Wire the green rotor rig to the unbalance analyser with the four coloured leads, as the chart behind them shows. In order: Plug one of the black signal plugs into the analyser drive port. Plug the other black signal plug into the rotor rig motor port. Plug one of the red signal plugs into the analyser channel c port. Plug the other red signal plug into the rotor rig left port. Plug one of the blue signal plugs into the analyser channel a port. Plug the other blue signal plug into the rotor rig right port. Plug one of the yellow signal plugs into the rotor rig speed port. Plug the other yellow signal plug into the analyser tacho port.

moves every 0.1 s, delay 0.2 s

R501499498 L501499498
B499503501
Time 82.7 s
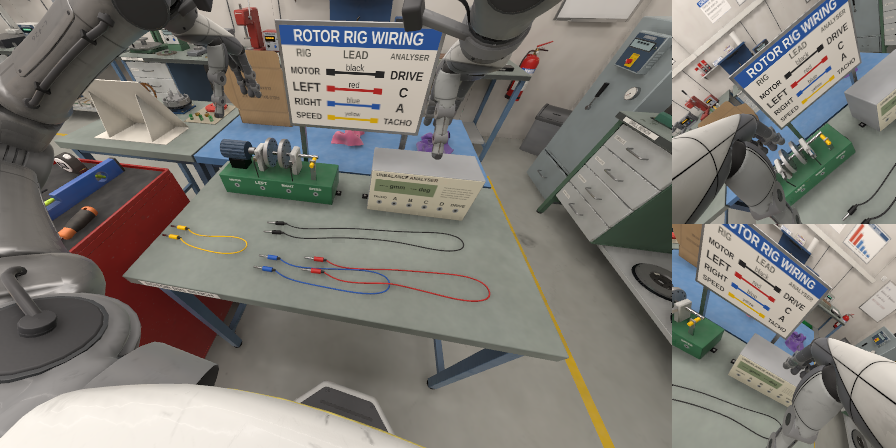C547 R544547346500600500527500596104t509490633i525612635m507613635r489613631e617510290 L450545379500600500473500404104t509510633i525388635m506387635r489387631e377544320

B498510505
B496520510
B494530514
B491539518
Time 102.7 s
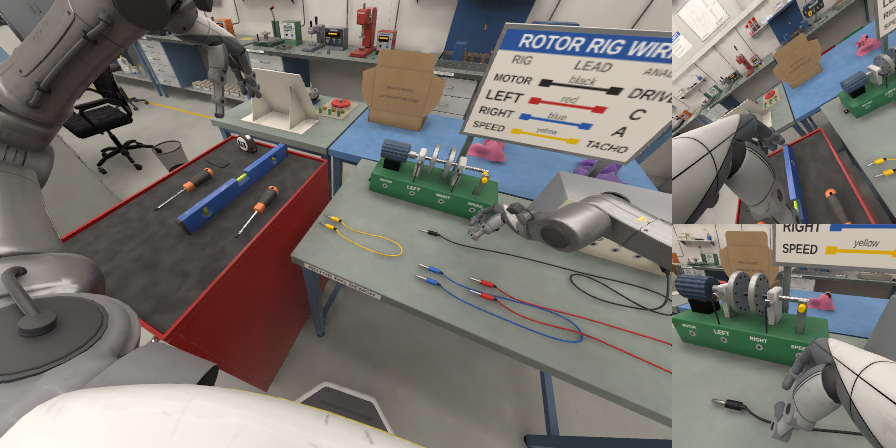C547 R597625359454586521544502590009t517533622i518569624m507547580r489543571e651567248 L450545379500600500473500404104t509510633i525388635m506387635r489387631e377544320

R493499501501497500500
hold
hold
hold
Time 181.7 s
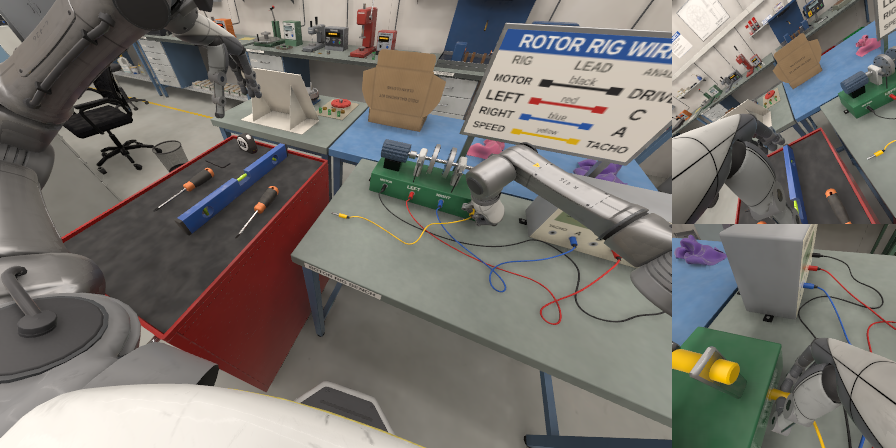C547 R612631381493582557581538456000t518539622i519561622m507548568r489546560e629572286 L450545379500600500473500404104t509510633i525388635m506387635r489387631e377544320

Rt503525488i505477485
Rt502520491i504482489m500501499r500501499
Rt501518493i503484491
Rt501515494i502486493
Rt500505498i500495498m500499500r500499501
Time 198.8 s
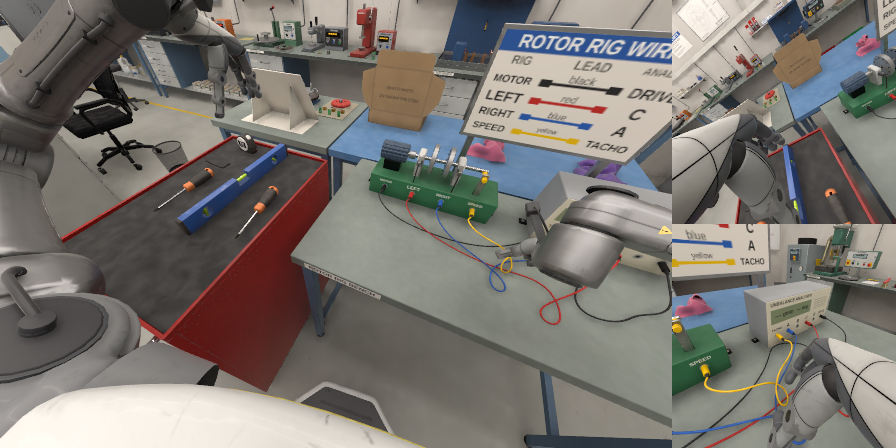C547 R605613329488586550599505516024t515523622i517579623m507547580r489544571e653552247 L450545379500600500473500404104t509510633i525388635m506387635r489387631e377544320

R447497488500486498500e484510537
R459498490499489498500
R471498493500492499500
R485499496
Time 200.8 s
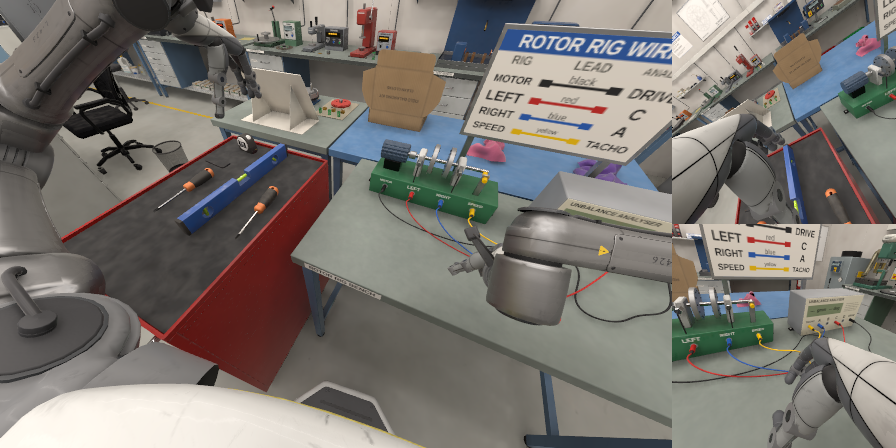C547 R576612322479586546591500541024t515523622i517579623m507547580r489544571e644559269 L450545379500600500473500404104t509510633i525388635m506387635r489387631e377544320

done
